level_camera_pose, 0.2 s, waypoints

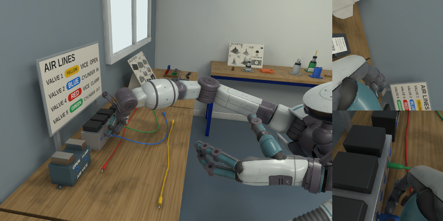R -258 608 992, -50 83 -26, 25 42 87, 0, tips 21 45 132, 30 71 136, 9 56 78. L 155 264 463, -41 -16 90, 85 -43 31, 119, tips 21 14 152, 30 -130 154, 6 -130 154. Base. Camera 657, 2 41 91, 100 -5 0
R435652498450583474525542587000t500500500i500500500m500500500 L539566366459484590585457531119t500500500i500500500m500500500 B500500500

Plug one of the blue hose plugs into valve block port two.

R432652498449582474525542587000t505518490i501481487m500501500
